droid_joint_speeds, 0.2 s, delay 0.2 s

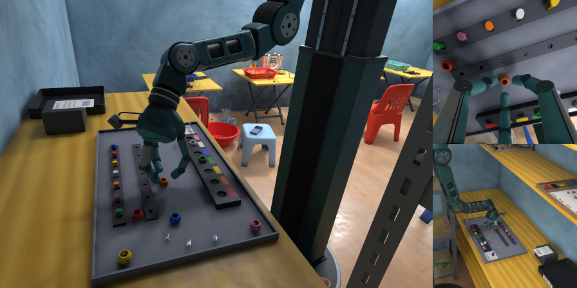R joints -1 8 74 25 -49 140, 474 38 45, -1 0 -100, -87 -49 1, 31, tips 0 -24 153, 21 12 152, -21 12 153. Torso joints 827. Base. Camera 671 536 394, -50 -74 -46, -84 54 5

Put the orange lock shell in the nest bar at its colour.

[-0.02, 0.02, -0.12, 0.00, 0.08, 0.01, 0.85, 0.000, 0.010, 0.000, -0.010, -0.005, 0.000, 0.005, -0.010, 0.000, 0.000, 0.000, 0.000, 0.00]
